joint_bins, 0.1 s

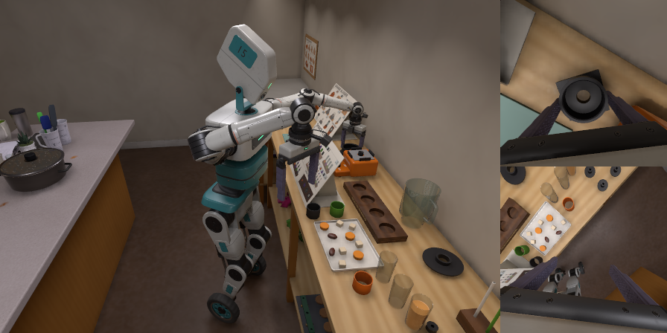R joints 145 52 -121 84 -60 109 -127, 430 -360 362, 0 0 -100, -42 -91 0, 128. L joints 94 68 -110 53 -79 78 -129, 457 625 36, 0 0 -100, 93 -37 0, 106. Torso joints 389. Base. Camera 667 -1151 932, -39 76 -51, 90 44 -2

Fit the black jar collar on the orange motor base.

128 128 128 128 128 128 128 255 133 130 129 131 125 133 129 192 128 128 128 128
